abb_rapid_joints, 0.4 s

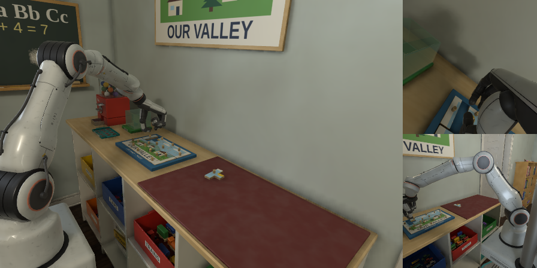R joints -40 30 82 -48 48 46, 665 421 56, 3 0 -100, 100 5 3, 8, tips 25 45 155, 25 88 156, 9 62 103, -14 59 91, -30 55 83. Torso joints 355. Base. Camera 50 -639 479, 63 70 -33, 75 -65 5
MoveAbsJ [-40.2,30.2,81.7,-47.8,48.2,46.2], vmax, fine, tool0;
g_MoveTo 7.9;
Set_thumb [24.6,45.4,154.7];
Set_index [25.1,87.6,156.4];
Set_middle [9.1,61.6,103.3];
Set_ring [-14.0,59.2,90.7];
Set_little [-30.1,55.5,83.3];
Set_torso [355.1];
Set_base [0.0,0.0,0.0];

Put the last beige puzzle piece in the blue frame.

MoveAbsJ [-30.7,20.3,95.9,-41.0,38.2,39.2], vmax, fine, tool0;
g_MoveTo 7.8;
Set_thumb [24.7,45.5,154.7];
Set_index [25.0,87.3,156.2];
Set_middle [8.8,61.8,105.1];
Set_ring [-14.0,57.8,93.4];
Set_little [-29.6,55.5,84.2];
Set_base [-0.1,0.0,0.0];
